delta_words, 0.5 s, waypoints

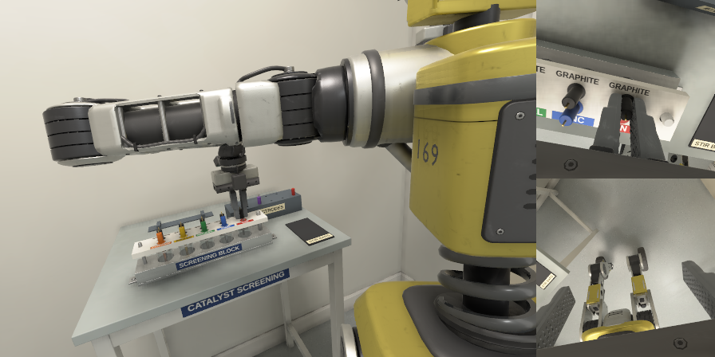R 434 -23 637, 0 100 0, 99 0 -17, 110. L -101 251 586, 0 100 0, 92 0 38, 11. Base. Camera 346, -3 27 96, 99 11 0

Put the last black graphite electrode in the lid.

R right 0 L down 1 tipaway 0 open 13 B500500500
